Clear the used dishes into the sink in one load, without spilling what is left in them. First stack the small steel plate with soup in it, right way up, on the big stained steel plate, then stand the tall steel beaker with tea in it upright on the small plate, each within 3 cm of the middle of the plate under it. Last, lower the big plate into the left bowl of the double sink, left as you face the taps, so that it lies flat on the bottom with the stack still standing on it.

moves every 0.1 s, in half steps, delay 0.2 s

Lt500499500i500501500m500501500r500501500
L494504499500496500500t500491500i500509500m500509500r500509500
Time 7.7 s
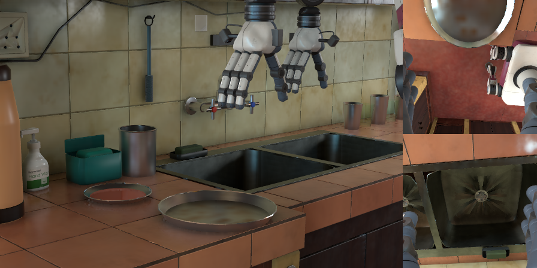C510 R570540684500600500428500431126t500425645i523574647m500574647r477574647e647465687 L529535575500600500573500569126t500576645i523426647m500426647r477426647e599445597

L485508497500490502500t500488500i500512500m500512500r500512500
L475514495500482502500t500489500i500511500m500511500r500511500
L462520493499472504500t500491500i500510500m500510500r500510500
L454524493499466506500t500493500i500504500m500504500r500504500
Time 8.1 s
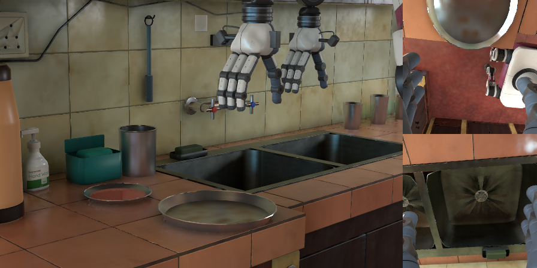C510 R570540684500600500428500431126t500425645i523574647m500574647r477574647e647465687 L527536575500600500570500571116t500568645i523434647m500434647r477434647e597445597

L452526493499466506500t500494500i500504500m500504500r500504500
L451524491499466506500t500502500i500501500m500501500r500501500
L453526491499466506500t500494501i500507500m500507500r500507500
L453526491499466506500t500498499i500502500m500502500r500502500
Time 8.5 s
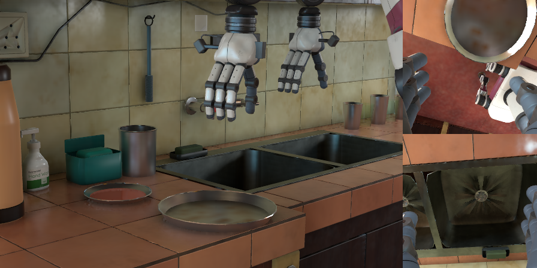C510 R570540684500600500428500431126t500425645i523574647m500574647r477574647e647465687 L517541574496600499550503587098t500559646i523443647m500443647r477443647e588448600

L454526493501466506500t500493500i500503500m500503500r500503500
L452524493501466506500t500486500i500506500m500506500r500506500
L451524491499466506500t500501500i500498500m500498500r500498500
L451524491499466506500t500504499
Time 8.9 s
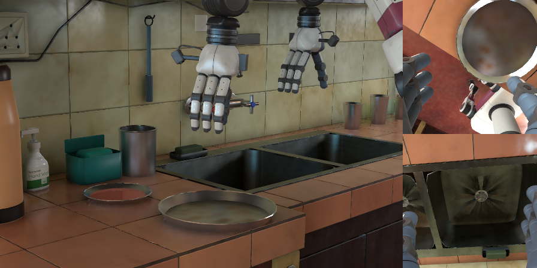C510 R570540684500600500428500431126t500425645i523574647m500574647r477574647e647465687 L507546572493600498526504596091t500555646i523446647m500446647r477446647e578453602

L454526493499466506500
L454526493499466506500
L451526491499466506500
L451524491499466506500
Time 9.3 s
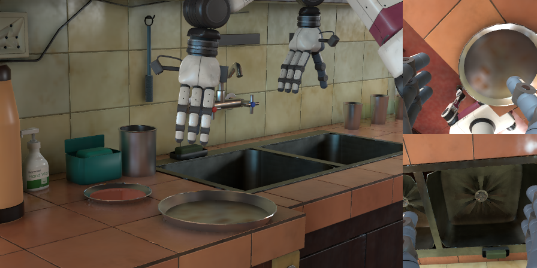C510 R570540684500600500428500431126t500425645i523574647m500574647r477574647e647465687 L497552570490599495501505600093t500556645i523445647m500445647r477445647e568460605

L452524493499466506500
L454524493501466506500
L454526493501466506500
L460522494499470506500e469540510
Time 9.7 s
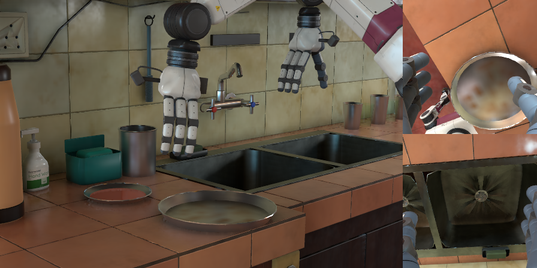C510 R570540684500600500428500431126t500425645i523574647m500574647r477574647e647465687 L486557568488599492475505597094t500557645i523445647m500445647r477445647e559467607

L471516496499478504500e478534511
L483508497498488502500
L491502498500496502500
hold
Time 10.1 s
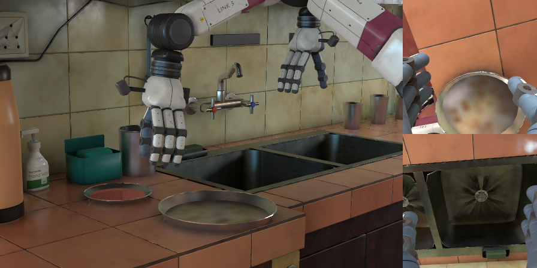C510 R570540684500600500428500431126t500425645i523574647m500574647r477574647e647465687 L479561567487599489457504590094t500557645i523445647m500445647r477445647e552476608

hold
hold
R500502500 L500502502
R498514500e496512509 L500514502e497500495
R498534502498500498500e494530520 L500532502498500498500e492506491
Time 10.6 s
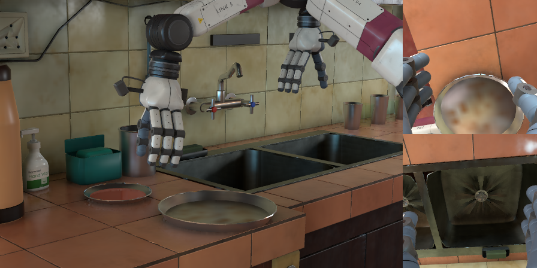C510 R570540684500600500428500431126t500425645i523574647m500574647r477574647e647465687 L478561567487599489456504590094t500557645i523445647m500445647r477445647e552476608

R497552505e491544526 L498548502e487518495
R495560505498500498500e490548531 L496558503498500498500e484528499
R496560501e490546531 L498560500e480530502
R500550500e491540526 L500550500e482528504
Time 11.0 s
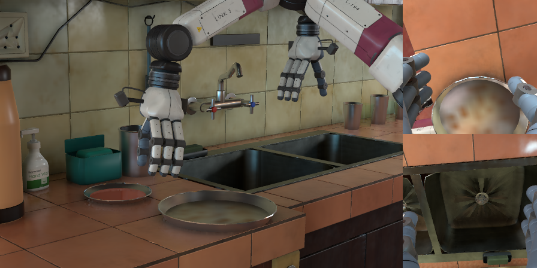C510 R569547684501600499428500431126t500425645i523574647m500574647r477574647e646470690 L478568567487598488456505590094t500557645i523445647m500445647r477445647e550478607

R502544500e493536526 L500546500e485528505
R500542500e495536524 L500542500e485528507
R500540500e495534524 L500540500e487526507
R504530497e498530521 L502532498e491522506
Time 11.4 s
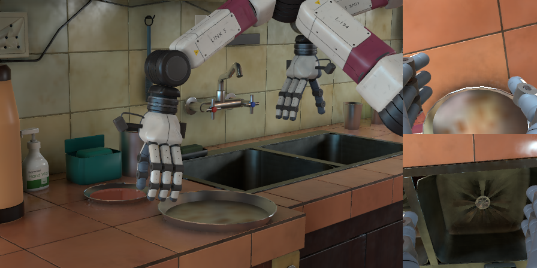C510 R569558684501600499428500431126t500425645i523574647m500574647r477574647e644480696 L478578567488598488456506590094t500557645i523445647m500445647r477445647e546485608

R505518495502500502500e502526518 L502520498502500502500e497518505
R505502495 L504506497e501504496
R502494498502500502500 L502496500502500502500e502496491
hold
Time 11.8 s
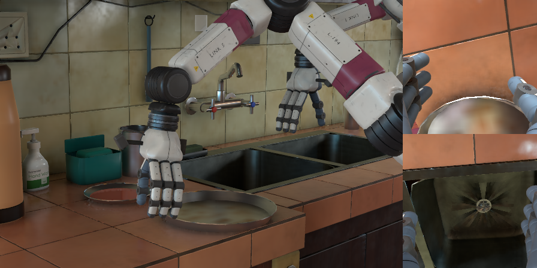C510 R569566684500600499427500431126t500425645i523574647m500574647r477574647e644486701 L478587567487598488456505590094t500557645i523445647m500445647r477445647e544490610

hold
hold
R498504502
R502498498500496500500t500506500i500494500m500494500r500494500 L504502499
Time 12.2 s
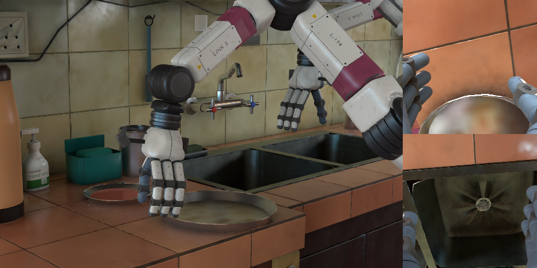C510 R570564683499600501427500431126t500425645i523574647m500574647r477574647e645486701 L478586567486599490456503590094t500557645i523445647m500445647r477445647e545489608

R495500495500488500500t500512500i500488500m500488500r500488500e493516516 L509510504e499508515
R487504495500480498500i500489500m500489500r500489500e485530527 L511524512498498498500e497518527
R482506493498470498500t500509499i500490499m500490499r500490499e480536531 L516536521e501522536
R480502490500464500500t500507499i500489499m500489499r500489499e478534523 L523534522
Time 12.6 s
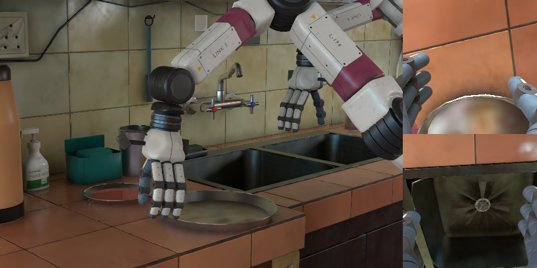C510 R570564683500600501429500429124t500428646i523570647m500570647r477570647e644487702 L479587567486598489456503590094t500557645i523445647m500445647r477445647e545489610

R479502488500464502500t500506500i500489500m500489500r500489500 L527524521500498500500
R479504488500464500500t500506500i500488500m500488500r500488500 L527514523
R480504490500462500500t500507500i500487500m500487500r500487500 L529506525
R480502490500462500500t500508500i500488500m500488500r500488500 L531502522500500498500e523506534
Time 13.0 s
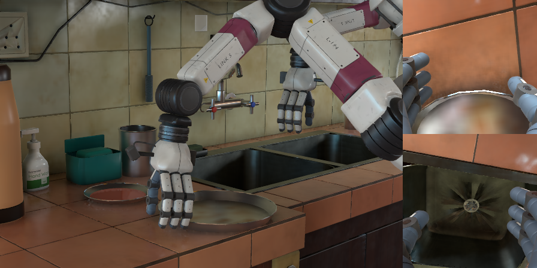C510 R565565681500600500449500414096t500440645i523553646m500553646r477553646e640494707 L483593572487598488455505589094t500557645i523445647m500445647r477445647e546492616

R480502490500462500500t500509500i500488500m500488500r500488500 L529500523e522512538
R480504490500462500500t500510500i500488500m500488500r500488500 L527502523e523508532
R480504490500464500500t500511500i500488500m500488500r500488500 L529502523e526496519
R480502490498464500500t500511500i500489500m500489500r500489500 L529500523e528494517
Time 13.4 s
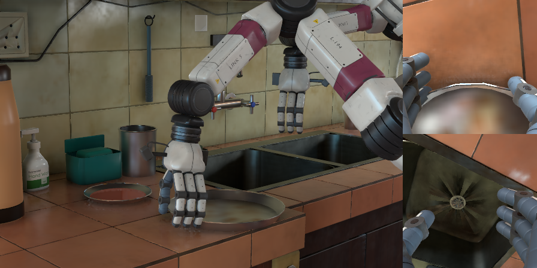C510 R561566679500600500475500403074t500448645i523539647m500539647r477539647e635497706 L489594576487598488455505589095t500557645i523445647m500445647r477444647e551493622

R480502490500462500500t500510500i500495500m500495500r500495500 L527500521
R480504490500462500500t500511500i500496500m500496500r500496500 L520496516500500500500t500501500
R479502488500464502500t500512499 L507482505r500501500
R479502488500464502500t500512499 L493468497498500502500
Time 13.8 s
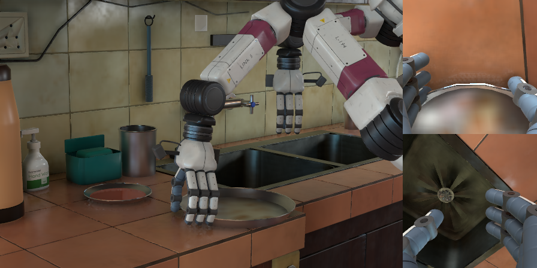C510 R556566677501600500503500400050t500459645i523527647m500527647r477527647e630501705 L495594581487598488455505589095t500557645i523445647m500445647r477444647e557492626

R480502490500462500500t500504499i500497500m500497500r500497500 L480458494496500503500
R477504488500462500500t500501500i500499500m500499500r500499500 L469460498496502503500
R475504489501464504500t500502500i500499500m500499500r500499500 L457472511497504505500
R477504488501464506500t500509498i500497499m500497499r500497499 L444484526497506505500
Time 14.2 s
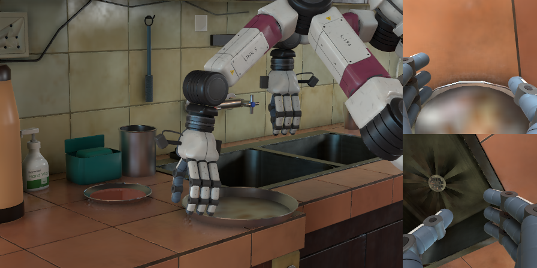C510 R552566674500600500530500405036t500470645i523524647m500524647r477524647e626504703 L495588581486598487455506589095t500558645i523445647m500445647r477445647e560491627

R475506489501464506500t500501500i500501500m500501500r500501500 L426494539497508505500
R473508487504464507500t500502500 L414498550497508505500
R473508485504464509500 L407500553497508507500
R474508485503464514500 L407498555497510507500
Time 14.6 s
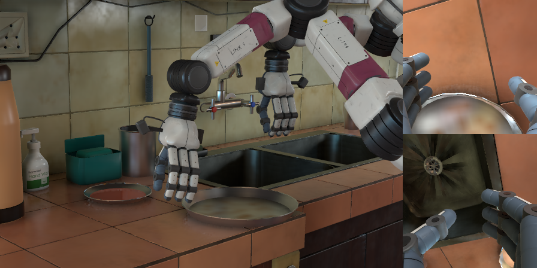C510 R547567672497600500555502416030t500474644i523523646m500523646r477523646e622508702 L483584586482597485458507591095t500558645i523444647m500444647r477445647e557494628

R473508485503466516500 L407498555497510507500
R471510486503466516500 L405500556497510507500
R471512486504468518500 L405500556499510506500
R471512486504468520500 L407500555499510506500
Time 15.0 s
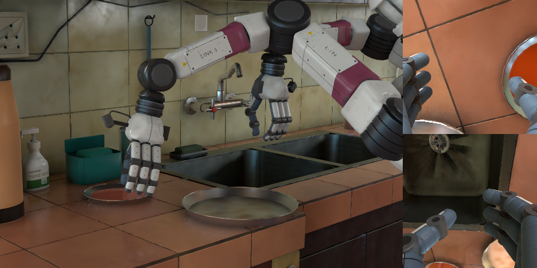C510 R541569669488599501574510434033t500474644i523524646m500524646r477524646e620510701 L463583598478596483464508593095t500558645i523444647m500444647r477445647e548503630

R471512486504470522500 L409498553497510507500
R468514484502470522500e503502505 L414500548497510507500
R468514484503470524500 L429502541499508506500
R471512486503472524500 L451506530501506506500
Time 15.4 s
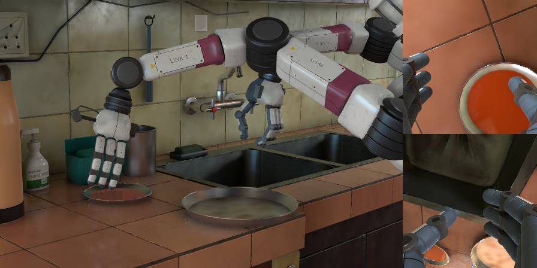C510 R534572665475597500586522453033t500474644i523524646m500524646r477524646e620512702 L443583609474595483470509595095t500558645i523444647m500444647r477445647e536514627

R471514486503472524500 L478518521501504504500
R469516486503470524500 L495528515
R469516486505470524500 L504528509
R469514486503472524500 L507520505
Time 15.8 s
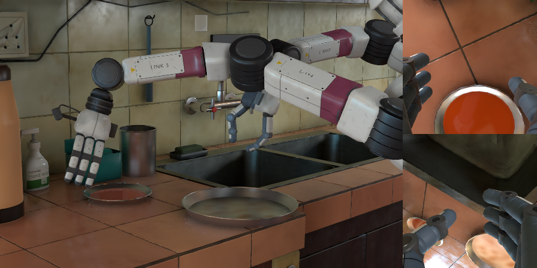C510 R527574662459591495588538473033t500474644i523524646m500524646r477524646e620514704 L432585616470594483474509596095t500558645i523445647m500444647r477445647e529523623

R469514486503472524500 L506510501
R469514486503472524500
R469516486503470524500
R469516486503470524500
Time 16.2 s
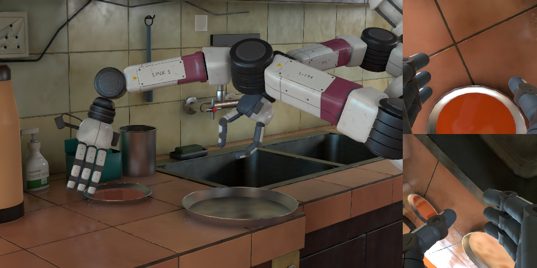C510 R520577659446583487584554493033t500474644i523524646m500524646r477524646e619519707 L433589618470594484474509596095t500558645i523445647m500444647r477445647e530524625

R469514486503472524500
R467514486505472524500
R467516486505472524500
R469516488502472522500
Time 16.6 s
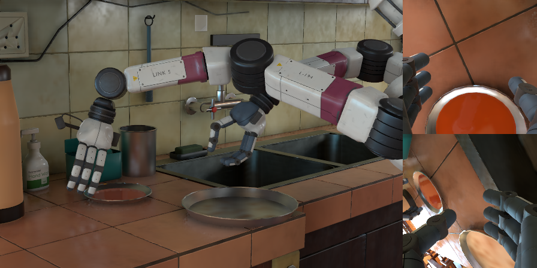C510 R513580655437573476573567512033t500474644i523524646m500524646r477524646e618527709 L433590618470594484475509596095t500558645i523444647m500444647r477445647e530524625

R476512491502478518500
R482508493501484514500
L500500500
R498500498
